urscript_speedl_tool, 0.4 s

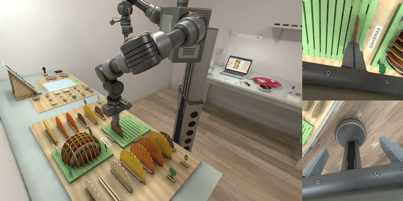R -158 208 1091, 0 100 0, -19 0 98, 110. L -155 512 638, 0 100 0, -69 0 -72, 1. Base. Camera 613, 3 50 87, 100 -5 0

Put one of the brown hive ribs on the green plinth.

speedl(in_tool([0.000, 0.000, 0.000, 0.00, 0.00, 0.00]), a=5) # right
rq_move(0) # right
speedl(in_tool([-0.001, 0.000, 0.009, 0.00, 0.00, 0.00]), a=5) # left
rq_move(254) # left
set_base([0.000, 0.000, 0.000])
